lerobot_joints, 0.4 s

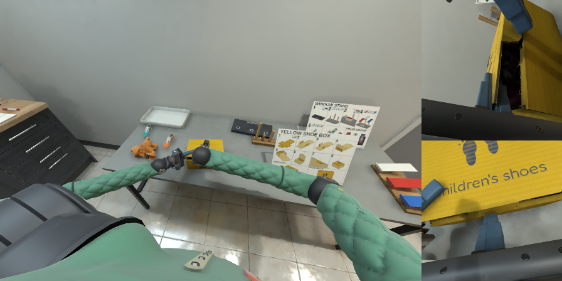R joints 55 9 -89 108 -153 88 75, 589 253 902, 46 18 -87, 36 -93 0, 0. L joints -14 60 -20 117 -131 -9 -85, 622 341 913, 82 -56 -9, -15 -6 -99, 2. Torso joints 815. Base. Head 21 45. Camera 136 36 1577, 66 25 -71, 36 -93 0
{"right_j1.pos": 55.2, "right_j2.pos": 8.8, "right_j3.pos": -89.0, "right_j4.pos": 107.6, "right_j5.pos": -153.5, "right_j6.pos": 87.7, "right_j7.pos": 74.7, "right_grip.pos": 0, "left_j1.pos": -13.9, "left_j2.pos": 59.6, "left_j3.pos": -20.5, "left_j4.pos": 117.2, "left_j5.pos": -131.3, "left_j6.pos": -8.7, "left_j7.pos": -85.4, "left_grip.pos": 2, "t1.pos": 815.3, "forward.pos": 0.0, "left.pos": 0.0, "turn_left.pos": 0.0, "pan.pos": 20.9, "tilt.pos": 44.5}

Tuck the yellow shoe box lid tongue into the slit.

{"right_j1.pos": 55.2, "right_j2.pos": 8.6, "right_j3.pos": -88.9, "right_j4.pos": 106.8, "right_j5.pos": -153.4, "right_j6.pos": 87.2, "right_j7.pos": 74.4, "right_grip.pos": 0, "left_j1.pos": -13.1, "left_j2.pos": 60.4, "left_j3.pos": -22.0, "left_j4.pos": 116.6, "left_j5.pos": -131.6, "left_j6.pos": -10.2, "left_j7.pos": -85.1, "left_grip.pos": 0, "t1.pos": 815.2, "forward.pos": -0.1, "left.pos": -0.1, "turn_left.pos": 0.0, "pan.pos": 20.8, "tilt.pos": 44.5}
